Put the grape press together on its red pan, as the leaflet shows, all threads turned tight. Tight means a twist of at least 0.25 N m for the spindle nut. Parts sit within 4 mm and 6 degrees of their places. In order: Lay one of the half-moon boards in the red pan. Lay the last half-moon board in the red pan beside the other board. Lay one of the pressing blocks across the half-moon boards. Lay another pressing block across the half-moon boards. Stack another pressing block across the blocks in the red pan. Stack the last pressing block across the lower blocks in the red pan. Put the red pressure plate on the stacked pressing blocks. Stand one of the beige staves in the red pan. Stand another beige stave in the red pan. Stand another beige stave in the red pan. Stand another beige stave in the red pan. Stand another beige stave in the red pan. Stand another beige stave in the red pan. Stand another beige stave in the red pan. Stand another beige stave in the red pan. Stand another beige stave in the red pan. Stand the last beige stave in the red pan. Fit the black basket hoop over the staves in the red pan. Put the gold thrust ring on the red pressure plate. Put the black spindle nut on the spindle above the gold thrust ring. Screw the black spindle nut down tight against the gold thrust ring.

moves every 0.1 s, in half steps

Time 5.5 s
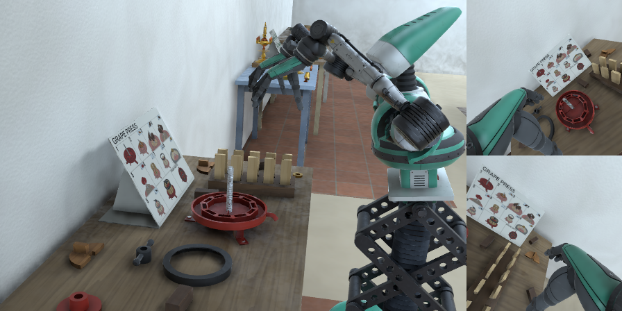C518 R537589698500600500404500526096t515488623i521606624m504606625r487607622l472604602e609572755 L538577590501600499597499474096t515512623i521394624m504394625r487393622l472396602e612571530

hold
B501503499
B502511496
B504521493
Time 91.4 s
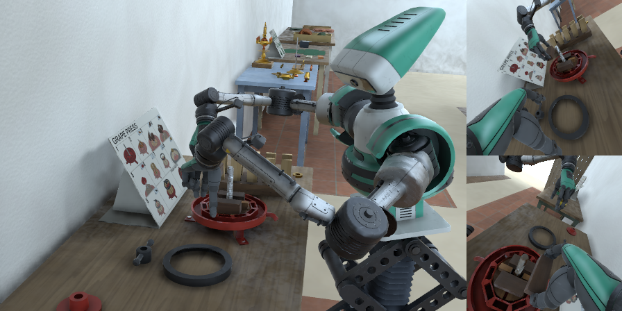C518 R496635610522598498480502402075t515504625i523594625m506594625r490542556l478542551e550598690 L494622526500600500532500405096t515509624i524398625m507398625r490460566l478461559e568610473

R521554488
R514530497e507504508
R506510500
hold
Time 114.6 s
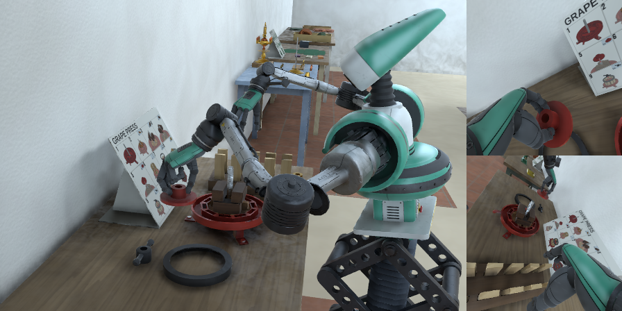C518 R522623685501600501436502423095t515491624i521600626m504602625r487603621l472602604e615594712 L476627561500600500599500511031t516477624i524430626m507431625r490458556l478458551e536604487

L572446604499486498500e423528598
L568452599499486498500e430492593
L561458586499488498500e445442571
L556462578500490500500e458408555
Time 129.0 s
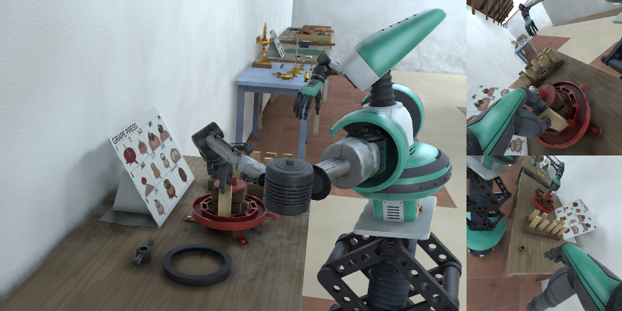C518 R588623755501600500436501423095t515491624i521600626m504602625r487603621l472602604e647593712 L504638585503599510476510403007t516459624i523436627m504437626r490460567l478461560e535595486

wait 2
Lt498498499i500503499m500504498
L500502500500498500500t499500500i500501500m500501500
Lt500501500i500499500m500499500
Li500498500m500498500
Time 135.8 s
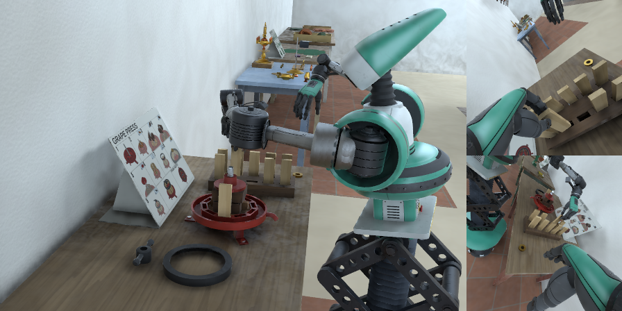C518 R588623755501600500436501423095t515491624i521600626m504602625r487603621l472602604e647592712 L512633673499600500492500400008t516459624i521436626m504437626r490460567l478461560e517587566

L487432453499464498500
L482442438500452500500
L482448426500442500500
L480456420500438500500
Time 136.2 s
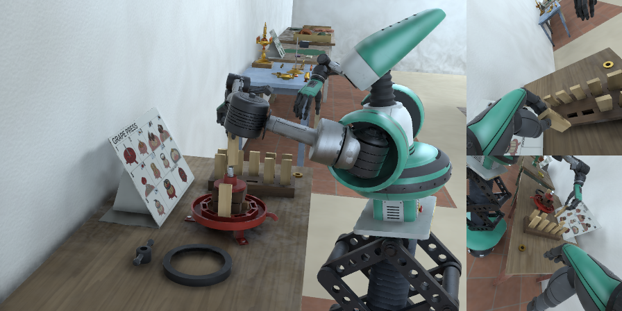C518 R588623755501600500436501423095t515491624i521600626m504602625r487603621l472602604e647593712 L509620661499600500525500403008t516459624i521436626m504437626r490460567l478461560e515575552

L479464418500436500500
L477470419497436499500e512452445
L477474419497434499500
L478476416497434499500
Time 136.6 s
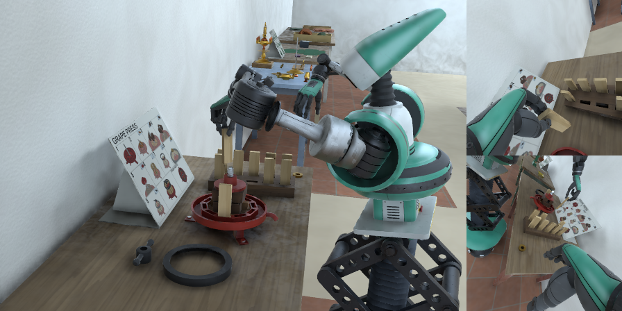C518 R588623755501600500436501423095t515491624i521600626m504602625r487603621l472602604e647592712 L504613643499600500567500426008t516459624i521436626m504437626r490460567l478461560e517566539

L478480416497434499500
L476482417497434499500
L477484419498434501500e515474471
L479486418498434501500e515476476
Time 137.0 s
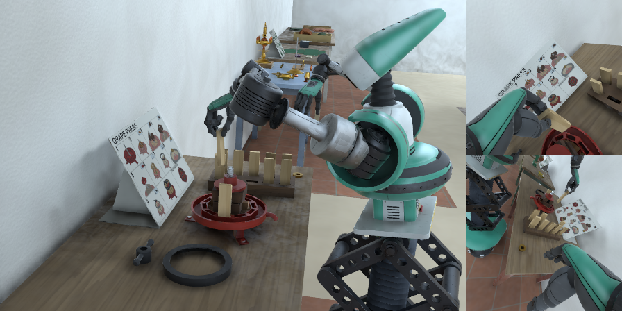C518 R588623755501600500436501423095t515491624i521600626m504602625r487603621l472602604e647592712 L499610626499600500594500465007t516459624i521436626m504437626r490460567l478461560e520561531

L479488418497434499500e512482481
L479492418497434499500e510488480
L479498418497434499500e507492485
L482506419497434499500e505496485
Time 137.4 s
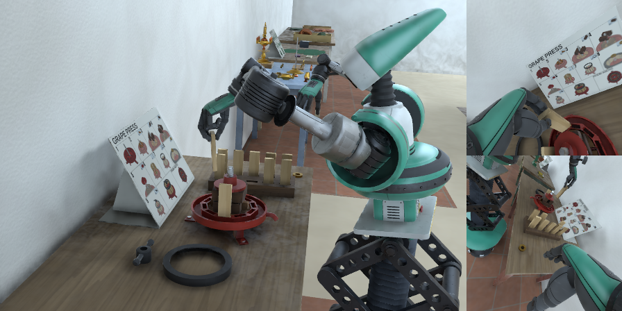C518 R588623755501600500436501423095t515491624i521600626m504602625r487603621l472602604e647592712 L495608609499600500599501513007t516459624i521436626m504437626r490460567l478461560e522558526

L483514423497434499500
L487528430497436499500e502500493
L491544439497442497500e504494499
L499562456497454497500e498502505
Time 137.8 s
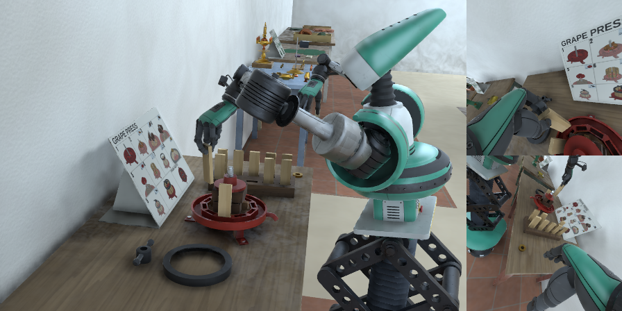C518 R588623755501600500436501423095t515491624i521600626m504602625r487603621l472602604e647592712 L492613594500600500583500555007t516459624i521436626m504437626r490460567l478461560e523558523

L506574475497466499500e488516513
L509574490498478501500e485522516
L511566500500490500500e486522520
L510546505499496498500e490514514
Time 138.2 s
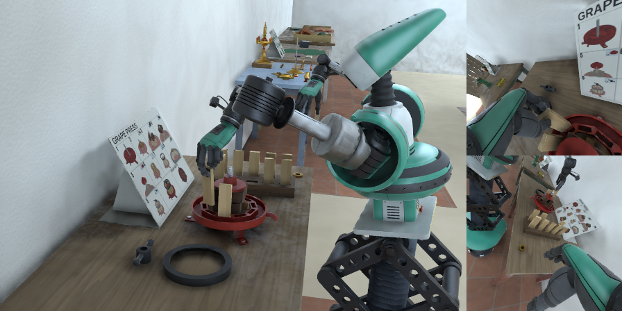C518 R588623755501600500436501423095t515491624i521600626m504602625r487603621l472602604e647593712 L494628590500600499572501569007t516459624i521436626m504437626r490460567l478461560e520562526

hold
L501504502500500500500
L500500500
hold
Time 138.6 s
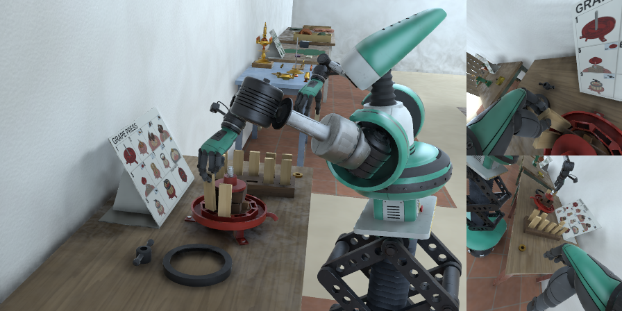C518 R588623755501600500436501423095t515491624i521600626m504602625r487603621l472602604e647592712 L494631591501600499572500570007t516459624i521436626m504437626r490460567l478461560e520563527

L501488497501502502500
L501472497503506503500
L502474495504510505500
L504496492504512505500
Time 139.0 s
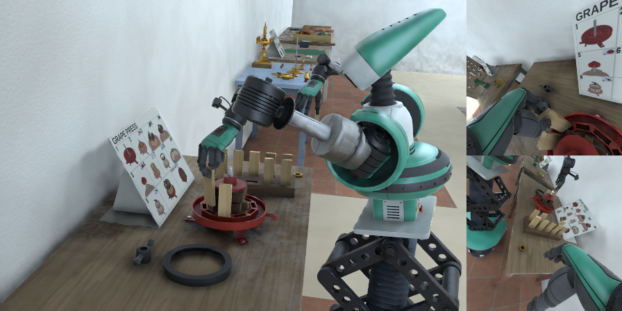C518 R588623755501600500436501423095t515491624i521600626m504602625r487603621l472602604e647592712 L494628591499600500574501568007t516459624i521436626m504437626r490460567l478461560e521561524

L504510492504510505500
R500500500
hold
L500500500
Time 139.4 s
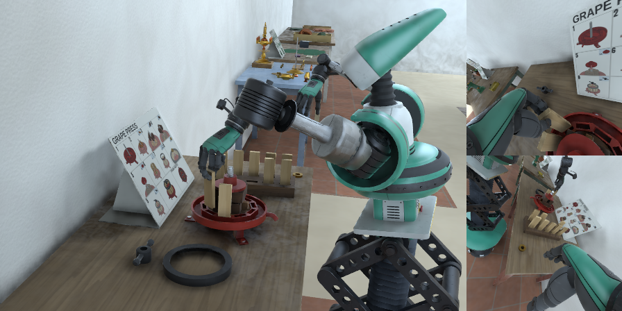C518 R588623755501600500436501423095t515491624i521600626m504602625r487603621l472602604e647592712 L495629590496600502577501563007t516459624i521436626m504437626r490460567l478461560e521562522

hold
L503502501
L504502505
L506504506498500501500
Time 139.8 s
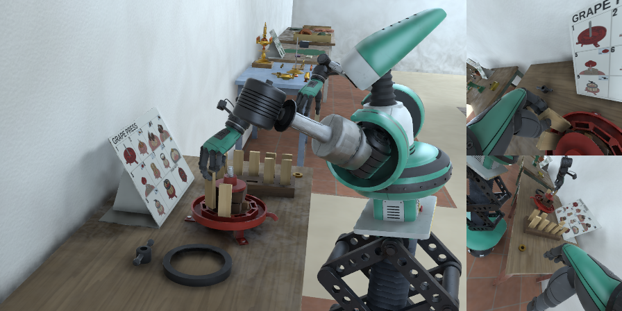C518 R588623755501600500436501423095t515491624i521600626m504602625r487603621l472602604e647592712 L495629590496600502577501563007t516459624i521436626m504437626r490460567l478461560e521562522

L506504506
L504504505
L501506502
L500508500
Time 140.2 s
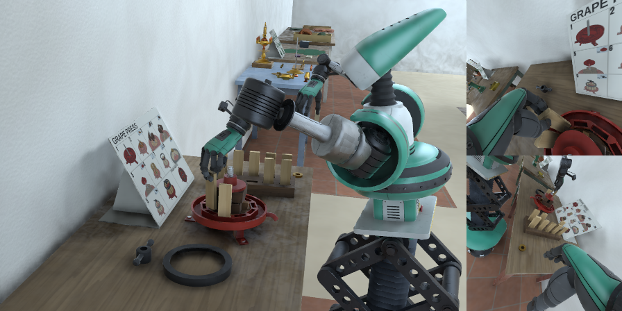C518 R588623755501600500436501423095t515491624i521600626m504602625r487603621l472602604e647592712 L496631591496600501577502563007t516459624i521436626m504437626r490460567l478461560e520562524

L502510499
L502512499
L500512500
L500510500
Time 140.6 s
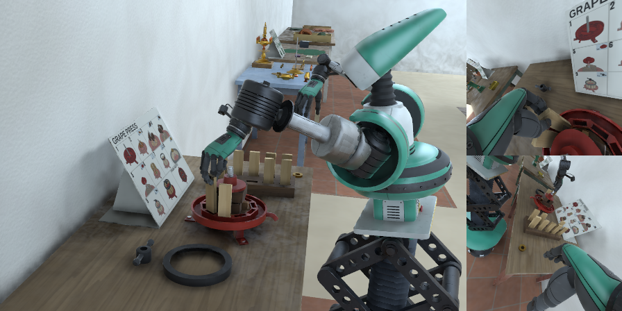C518 R588623755501600500436501423095t515491624i521600626m504602625r487603621l472602604e647592712 L496633591496600501577502563007t516459624i521436626m504437626r490460567l478461560e520563524

L499510498
L499510498
L500500500
hold
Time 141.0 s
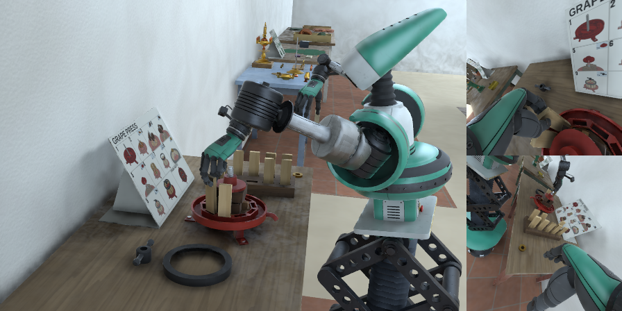C518 R588623755501600500436501423095t515491624i521600626m504602625r487603621l472602604e647592712 L496634591496600502577502563007t515458624i521435627m504437626r490460567l478461560e520564525

hold
hold
L502498499
hold
hold
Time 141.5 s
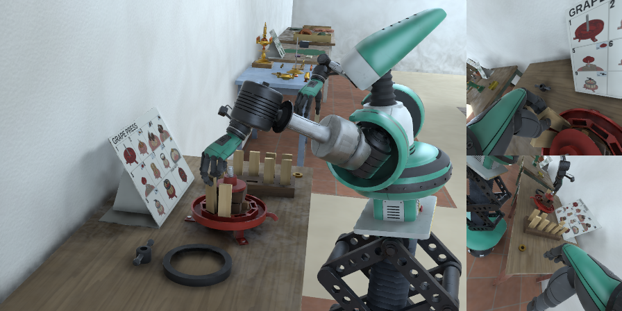C518 R588623755501600500436501423095t515491624i521600626m504602625r487603621l472602604e647592712 L496634591496600501577502563007t515458624i521435627m504437626r490460567l478461560e520564525

L500492500
L500484500
L500478500
L502476499
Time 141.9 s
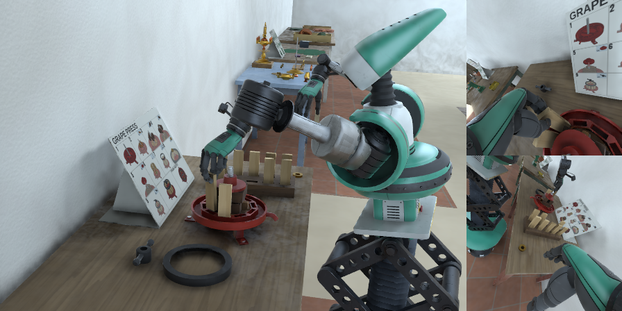C518 R588623755501600500436501423095t515491624i521600626m504602625r487603621l472602604e647592712 L496632591496600502577502563007t515458624i521435627m504437626r490460567l478461560e520563524

L502482499
L500490500
hold
hold
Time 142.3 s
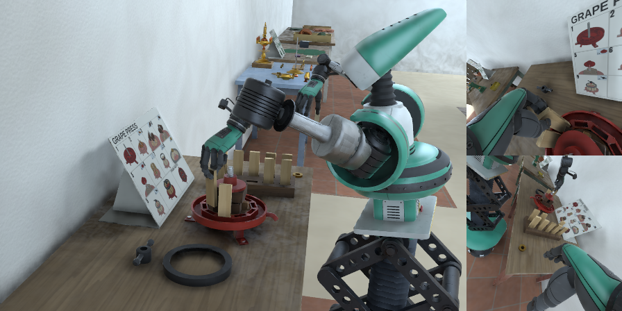C518 R588623755501600500436501423095t515491624i521600626m504602625r487603621l472602604e647592712 L496629591496600502577502563007t515458624i521435627m504437626r490460567l478461560e521562524

hold
L502504499500502500500
L501508497501504502500
L499510498501504502500
L499510498
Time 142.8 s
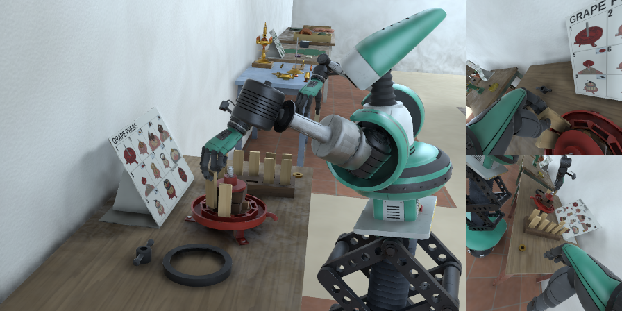C518 R588623755501600500436501423095t515491624i521600626m504602625r487603621l472602604e647592712 L496630591495600502579503562007t515458624i521435627m504437626r490460567l478461560e520563523

L499508498500502500500
L500508500
L500508500
L502510499
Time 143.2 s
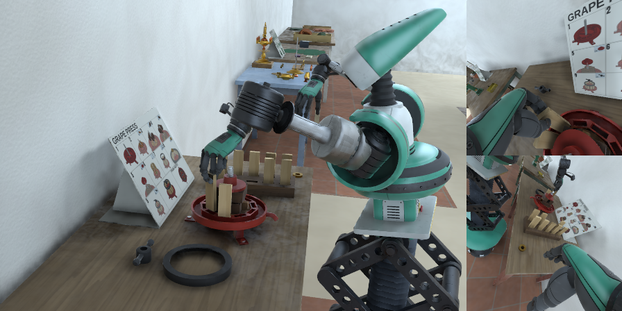C518 R588623755501600500436501423095t515491624i521600626m504602625r487603621l472602604e647592712 L496632591495600502579503561007t515458624i521435627m504437626r490460567l478461560e520564523

L502510499
L500512500
L500512500
L500512500
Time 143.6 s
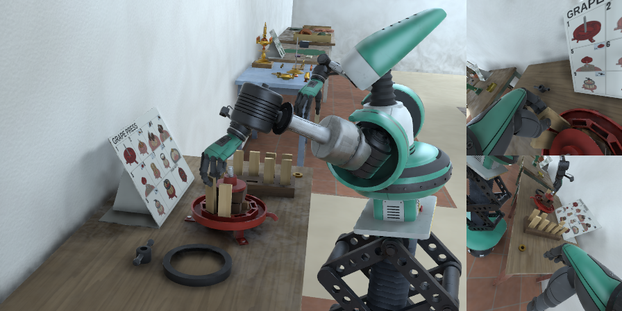C518 R588623755501600500436501423095t515491624i521600626m504602625r487603621l472602604e647592712 L496634591495600502579503561007t515458624i521435627m504437626r490460567l478461560e520565523

L500500500
L500496500
hold
hold
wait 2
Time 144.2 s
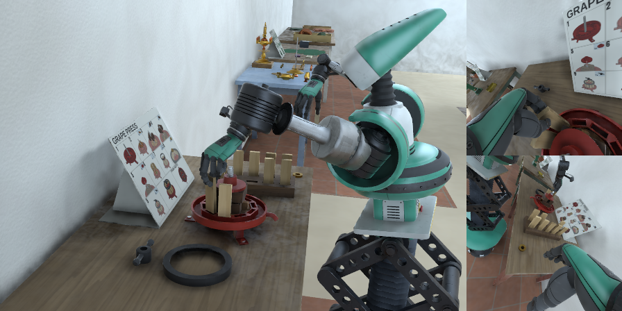C518 R588623755501600500436501423095t515491624i521600626m504602625r487603621l472602604e647592712 L496634591495600502579503561007t515458624i521435627m504437626r490460567l478461560e519565523

L499490498
L501482497
L502478499
L500480500
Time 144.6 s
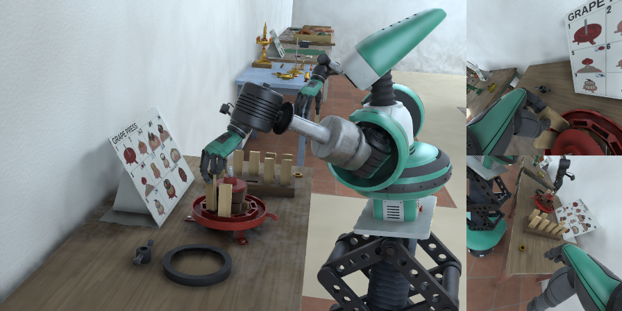C518 R588623755501600500436501423095t515491624i521600626m504602625r487603621l472602604e647592712 L496632591495600502579503561007t515458624i521435627m504437626r490460567l478461560e520564523

L500488500
L500496500
hold
L500498500
hold
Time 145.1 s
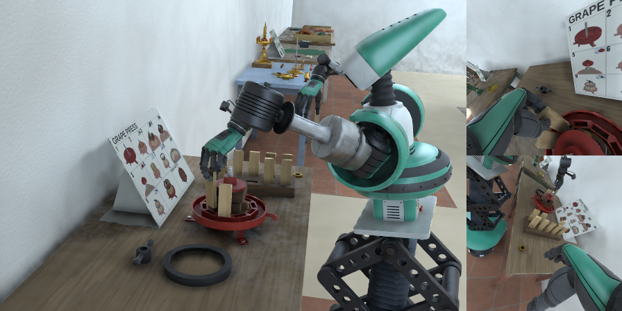C518 R588623755501600500436501423095t515491624i521600626m504602625r487603621l472602604e647592712 L496630591495600502579503561007t515458624i521435627m504437626r490460567l478461560e520564523

L500504500501502502500
L502508499503502501500
L502510499503502501500
L500508500
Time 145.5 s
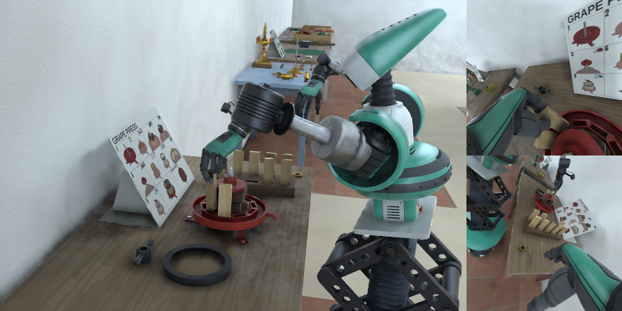C518 R588623755501600500436501423095t515491624i521600626m504602625r487603621l472602604e647592712 L496632591494600503580502560007t515458624i521435627m504437626r490460567l478461560e520564522

L500508500
L500510500
L500510500
L500510500
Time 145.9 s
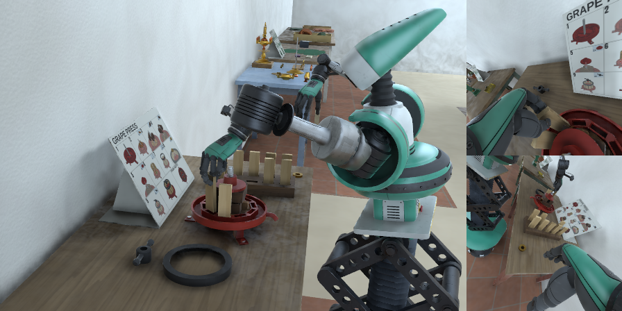C518 R588623755501600500436501423095t515491624i521600626m504602625r487603621l472602604e647592712 L496634591494600503580503560007t515458624i521435627m504437626r490460567l478461560e520565522

L502512499
L502512499
L500510500
L500498500
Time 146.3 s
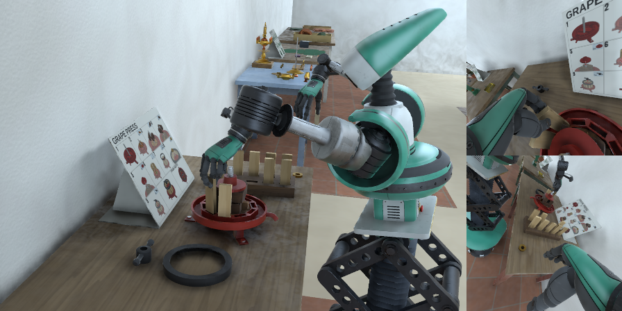C518 R588623755501600500436501423095t515491624i521600626m504602625r487603621l472602604e647592712 L496635591494600503580503560007t515458624i521435627m504437626r490460567l478461560e519566523

hold
hold
hold
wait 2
L500492500
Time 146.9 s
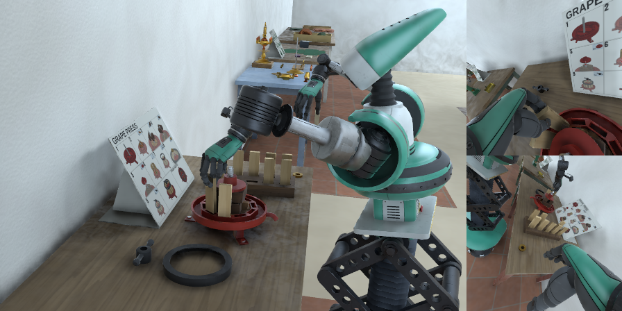C518 R588623755501600500436501423095t515491624i521600626m504602625r487603621l472602604e647592712 L496635591494600503580503560007t515458624i521435627m504437626r490460567l478461560e519566522

L500484500
L502478499
L502478499
hold
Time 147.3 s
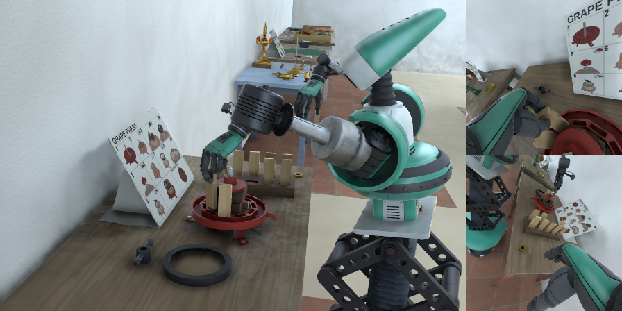C518 R588623755501600500436501423095t515491624i521600626m504602625r487603621l472602604e647592712 L496631591494600503580503560007t515458624i521435627m504437626r490460567l478461560e520565522

hold
hold
hold
hold
L500502500496500501500
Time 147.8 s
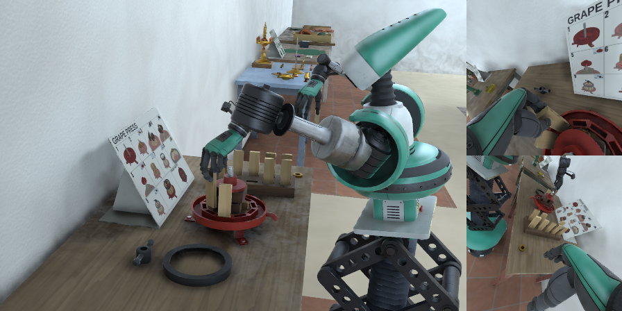C518 R588623755501600500436501423095t515491624i521600626m504602625r487603621l472602604e647592712 L496631591494600503580503560007t515458624i521435627m504437626r490460567l478461560e520565522

L501508502494498502500
L503512503495498504500
L503512503495498504500
L503510503493498505500
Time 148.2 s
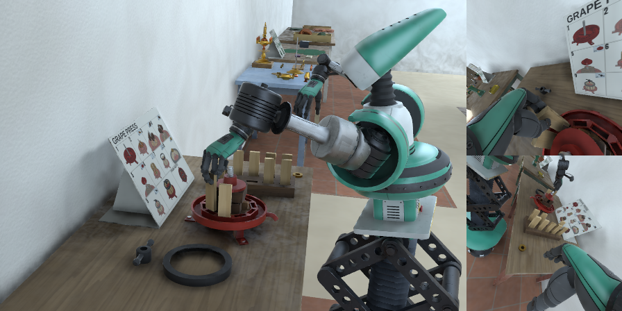C518 R588623755501600500436501423095t515491624i521600626m504602625r487603621l472602604e647592712 L496633592492600499579507561007t515458624i521435627m504437626r490460567l478461560e519565525

L501510504492498503500
L501508504
L503508501498500501500
L502508499
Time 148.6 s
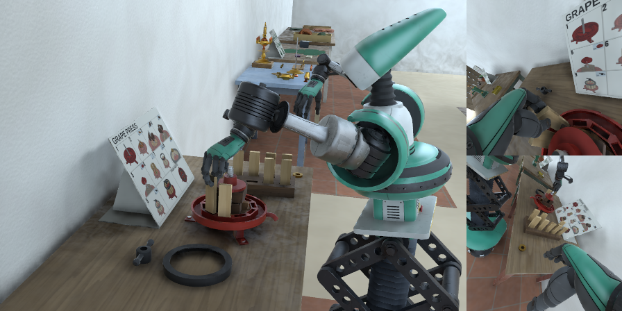C518 R588623755501600500436501423095t515491624i521600626m504602625r487603621l472602604e647592712 L497635592490599496579510561007t515458624i521435627m504437626r490460567l478461560e518565528

L499510498
L499510498
L500510500
L500512500
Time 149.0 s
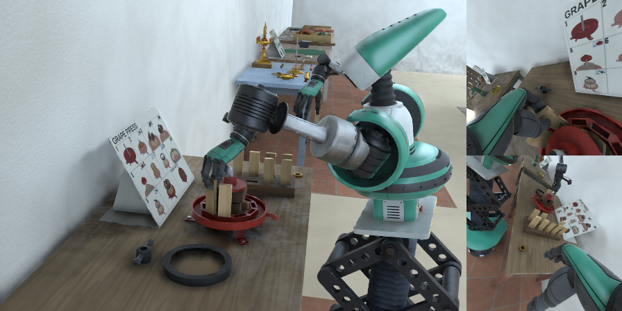C518 R588623755501600500436501423095t515491624i521600626m504602625r487603621l472602604e647592712 L496637592490599496579510561007t515458624i521435627m504437626r490460567l478461560e518566529

L500512500
L502510499
L502510499
L500508500
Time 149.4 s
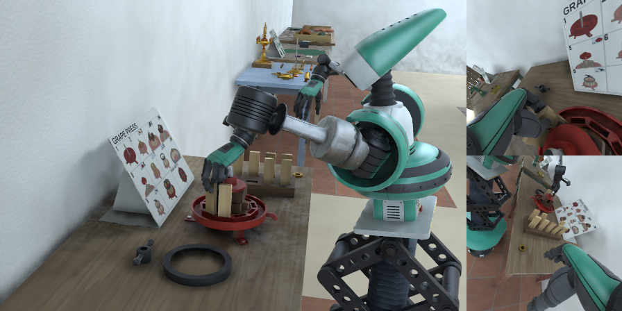C518 R588623755501600500436501423095t515491624i521600626m504602625r487603621l472602604e647592712 L497640592491599496579510561007t515458624i521435627m504437626r490460567l478461560e517567529

L500504500
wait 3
Ri500503499r500499500
Rt500499500i501504499m500501500r500482500l501492503
Rt500497499i502506498m501503500r501451485l504464504
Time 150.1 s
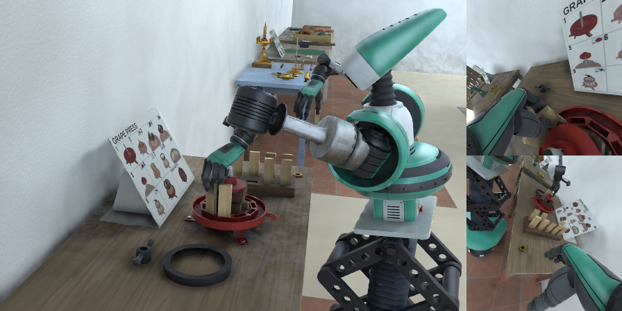C518 R588623755501600500436501423095t515491624i521601626m504603625r487598622l472599605e647592712 L497640592490599496579510561007t515458624i521435627m504437626r490460567l478461560e517568529

Rt500497499i503505498m502504500r502443460l507442484
Rr502461449l506449456
Ri501503499r502486462l503477454
Rr501498484
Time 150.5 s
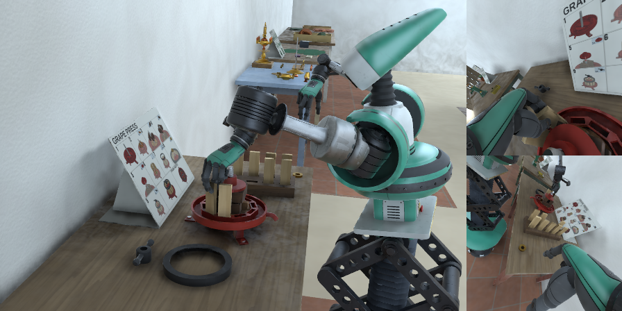C518 R588623755501600500436501423096t515488623i524602626m506606625r489540572l479537569e647592712 L497640592490599496579510561007t515458624i521435627m504437626r490460567l478461560e517568529

Rr501500495l500501493
Rr500500498l501500498
Rl501500498
R497498486500498500500t500510501i500495500m500495500r500500499 Lt499499499i500503499m500503499
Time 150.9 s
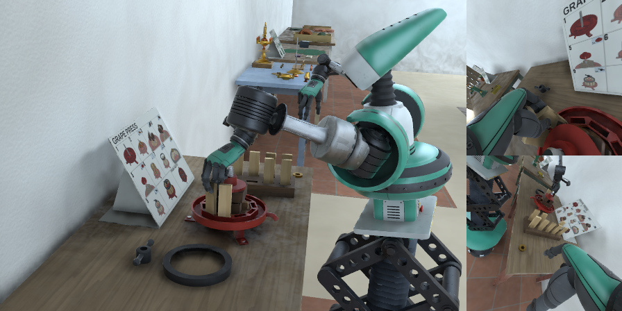C518 R588623755501600500437501423096t515488623i524604625m506606625r490540566l479539560e647592712 L497640592490599496579510561007t515458624i521435627m504437626r490460567l478461560e517568529

R491498458500494500500t500516501i500490500m500489500 Lt500499500i500501500m500501500
R486496426500488500500t500516501i500490500m500488500 Lt500501500i500499500m500499500e501496504
R480496399500482500500t500513500i500494499m500488500 Li500498500m500498500
R475496379500480500500t500514500i500493499m500488500 Lt500501500i500497500m500497500
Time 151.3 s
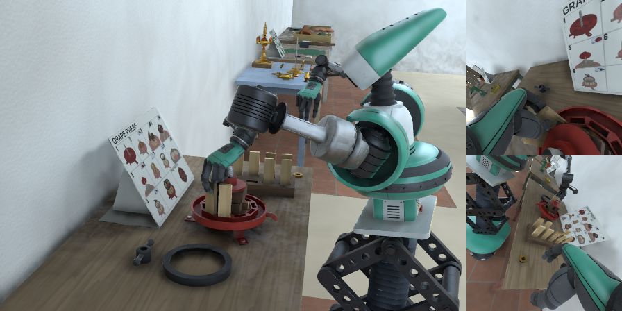C518 R584623738501600501445502417069t515508624i523592626m506591625r490540566l479539560e655591709 L497640592490599496579510561011t515460624i521433627m504435626r490460567l478461560e517567530

R470496370498478501500t500514500i500489500m500488500 Lt500502500i499497500m500497500
R464496371498478501500t500513500i500489500m500488500 Lt500512500i500494500m500493500
R454496374497478499500t500510500i500488500m500488500 Lt500513500i502496499m501494499
R444496380497478499500t500501500i500488500m500488500 L499486498i503500499m502498499
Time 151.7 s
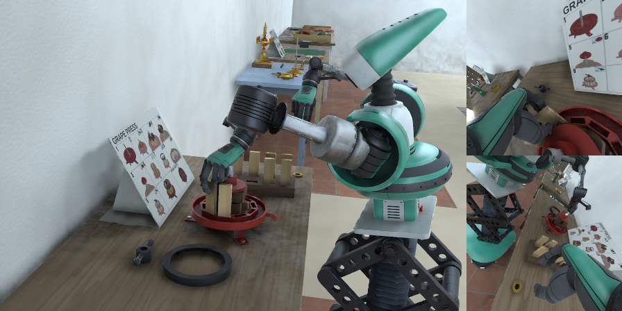C518 R576622711502600502459502409039t515523624i523577626m506576625r490540566l479539560e658590708 L496640592490599495579510561025t515468624i522428626m505429626r490460567l478461560e517567529

R433496384498478501500t500501500i500493500m500495500 L499456498500502500500t500508500i502503499m502502499
R425498391498478501500t500502500i500494500m500496500 L497434492500512500500t500506501m501503500
R416496396498478501500i500498499m500498499 L493432481502524499500t500502500
R410500403498478501500t500499500i500498500m500498500e393520515 L486442467501538497500e530488419
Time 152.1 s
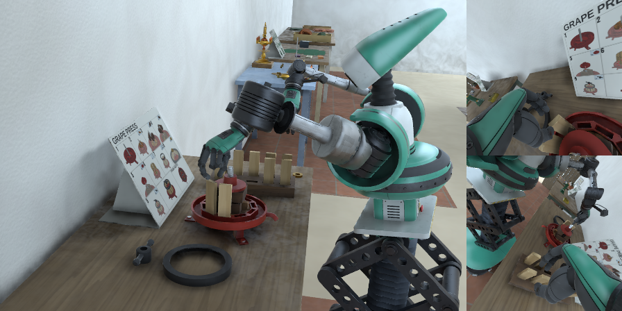C518 R561622692502600502472502404031t515524624i523570625m506570625r490540566l479539560e643594712 L496629590490599497584510554029t515475624i523431625m506431625r490460567l478461560e520564522

R410510409499478503500t500502500i500498500m500498500e392516507 L479454454501552497500e540502392
R422526424499482503500t501509498i500495499m500496499r500501498l500500498e408516499 L477464447501562497500
R440542441498486501500t500502500i500499500m500499500r500501500l500500499 L476474445499566498500
R460554461498492501500t500498500i500502500m500501500r500500501 L478482444499568496500
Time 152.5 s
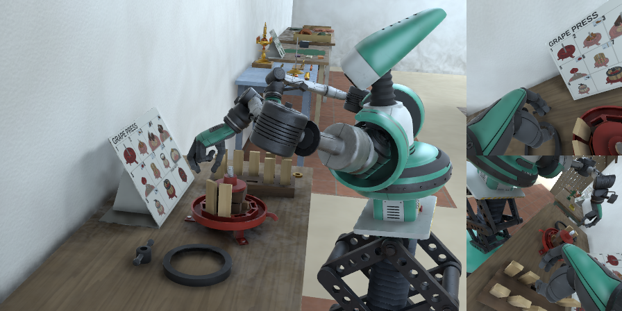C518 R544628674502600501486501401025t515528624i523567625m506568625r490541565l479539559e623598713 L490621578493600501599507508029t515475624i523431625m506432625r490460567l478461560e530569498

R478556480501496502500i500503501m500502501l500500501 L478488444499568496500
R491546493501498502500 L475492443499568498500
R497524499 L475496443497570499500
L475500443497570499500
